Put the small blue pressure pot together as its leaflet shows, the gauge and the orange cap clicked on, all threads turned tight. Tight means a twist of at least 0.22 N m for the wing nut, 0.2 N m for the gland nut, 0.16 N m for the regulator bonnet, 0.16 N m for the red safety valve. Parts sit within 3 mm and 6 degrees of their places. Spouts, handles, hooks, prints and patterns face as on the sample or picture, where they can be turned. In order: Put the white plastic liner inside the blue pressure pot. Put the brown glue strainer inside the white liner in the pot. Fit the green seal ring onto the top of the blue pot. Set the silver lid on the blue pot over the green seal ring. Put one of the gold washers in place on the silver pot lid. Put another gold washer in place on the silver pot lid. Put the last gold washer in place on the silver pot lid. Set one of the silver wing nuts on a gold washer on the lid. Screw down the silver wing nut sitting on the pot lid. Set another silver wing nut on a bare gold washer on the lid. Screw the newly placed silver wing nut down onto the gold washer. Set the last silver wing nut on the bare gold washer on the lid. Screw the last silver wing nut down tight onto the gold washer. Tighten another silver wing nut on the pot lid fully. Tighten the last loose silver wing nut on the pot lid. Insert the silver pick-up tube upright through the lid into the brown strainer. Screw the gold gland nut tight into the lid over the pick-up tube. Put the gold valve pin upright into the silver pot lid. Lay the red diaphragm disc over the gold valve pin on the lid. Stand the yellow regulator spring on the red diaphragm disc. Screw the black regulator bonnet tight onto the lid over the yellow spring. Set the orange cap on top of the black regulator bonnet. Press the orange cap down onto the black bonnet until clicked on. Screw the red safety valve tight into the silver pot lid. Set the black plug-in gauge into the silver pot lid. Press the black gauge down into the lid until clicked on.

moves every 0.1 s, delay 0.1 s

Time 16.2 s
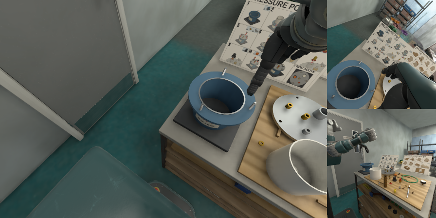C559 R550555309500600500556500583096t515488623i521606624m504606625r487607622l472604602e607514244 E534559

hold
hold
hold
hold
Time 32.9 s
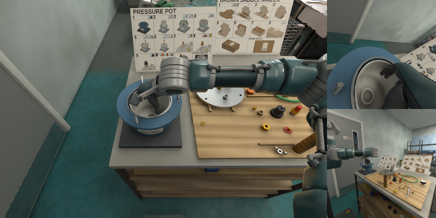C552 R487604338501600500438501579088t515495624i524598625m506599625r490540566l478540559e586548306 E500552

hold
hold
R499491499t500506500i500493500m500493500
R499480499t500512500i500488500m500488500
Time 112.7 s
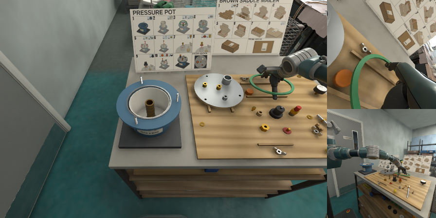C552 R622621382523597490514507599096t514471615i524627613m504629620r490540566l478539560e611548282 E500552

R485477484500497500500t500497498i501507493m500502498e509488485
R478485477500495500500i501503497
R473494471500494500500i500499501
R471499469499494500500i500499501
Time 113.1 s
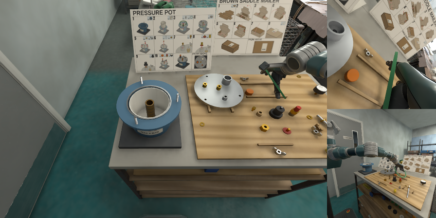C552 R616613374524597492508506599096t514469614i525632609m504630619r490540566l478539560e615544275 E500552

R470500469499494501500i500499501m501501499
R470500469500494501500t501499499m501501500
R470500469500494500500t501500500
R471500469499494500500m500499501
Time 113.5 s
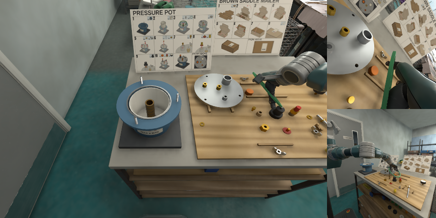C552 R603613361524597494499506600096t514468613i525631610m505631618r490540566l478539560e620545264 E500552

R471500469499494501500t500502501m499499501
R471500469500494501500
R470500469500494500500m499500500
R470500469499494500500
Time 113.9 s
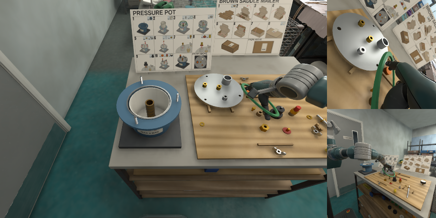C552 R590614346524597497489506599096t515470614i525631610m504630619r490540566l478539560e623548254 E500552

R471500469499494500500
R471500469500494500500t500501501m500500499
R471500469500494500500t499503503
R471500469499494500500t499506503m500501499
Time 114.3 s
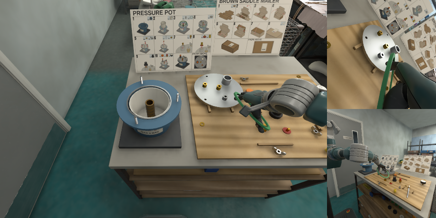C552 R579614335525597498481506598096t515471615i525631610m504629619r490540566l478539560e624549249 E500552

R472501471499494500500t499505502m500502499
R476505475500495500500t499495497m500503499
R481511480500496501500t499490495m500506498
R488515487t500490494m500508497
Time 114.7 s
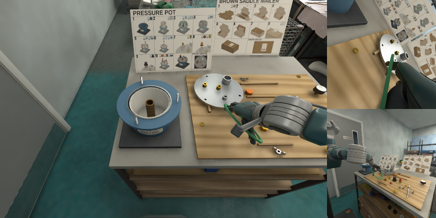C552 R568615323525597500473507596096t514477618i525631610m504628620r490540566l478539560e625550246 E500552

R494516493499499500500t501491494m500508496
R497513497t501492494
R499508499
R499504499
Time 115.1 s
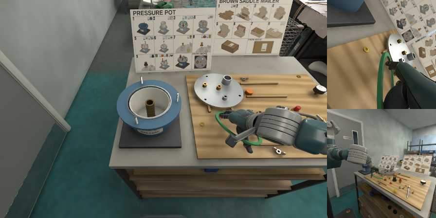C552 R566622321524597500472507596096t514468613i525630610m505632619r490540566l478539560e625551247 E500552

hold
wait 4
R500499500
hold
R499499500
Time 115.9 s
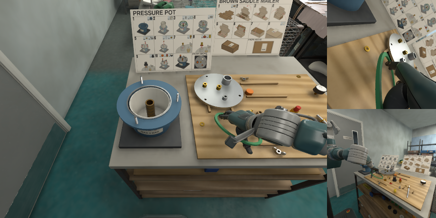C552 R566622321524597500472507596096t514467612i525630611m505632619r490540566l478539560e625551247 E500552

hold
hold
R497503499501500499500
R496506499502500498500
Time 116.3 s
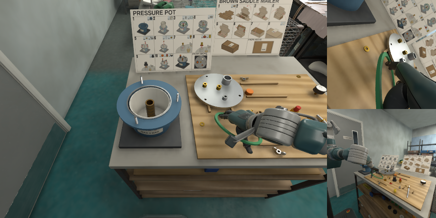C552 R566622321524597500472507596096t514467612i525630611m505632619r490540566l478539560e625551247 E500552

R495507499503500497500
R495507499502499497500
R495507499502499498500
R496505499502500498500
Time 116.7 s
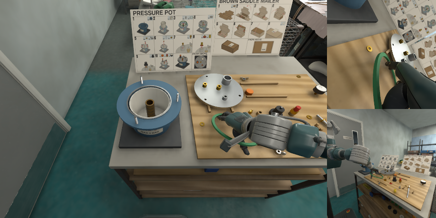C552 R565625321528596503471505596096t514467612i525629611m504632619r490540566l478539560e624552251 E500552

R497503499
hold
Rt502504504m500497501
Rt503506505i499505496m500495501
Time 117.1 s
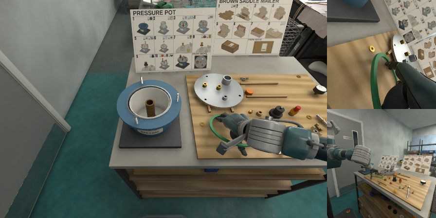C552 R564627321529595505471504596096t514467612i525629611m504633619r490540566l478539560e624552253 E500552

Rt502507505i499507493
R499499499t501505503i499503497m500498500
Rt501512505i500499500m500501499
Rt503523507i501499501m500502500
